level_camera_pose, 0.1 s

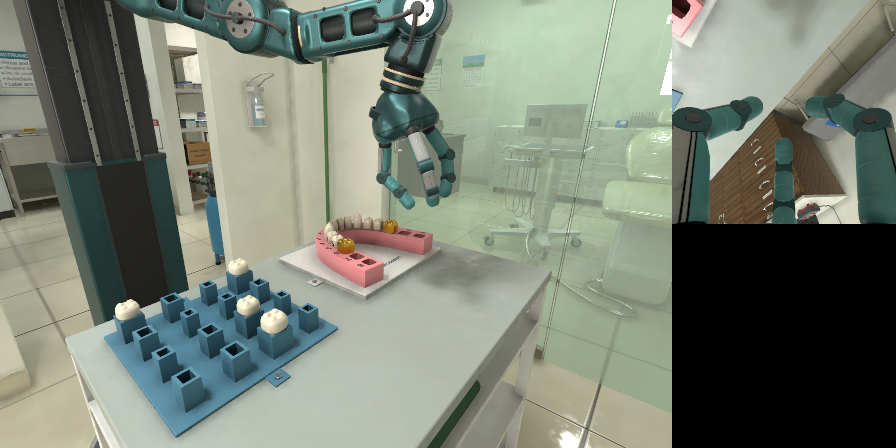R 134 131 514, 31 93 -18, 79 -36 -50, 45, tips 0 -31 153, 27 16 153, -27 15 152. Base. Camera 321, -1 32 95, 100 2 0
R534533379531593482579464450045t500500500i500500500m500500500 B500500500

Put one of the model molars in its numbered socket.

R529535377523596483553473420046m499501501
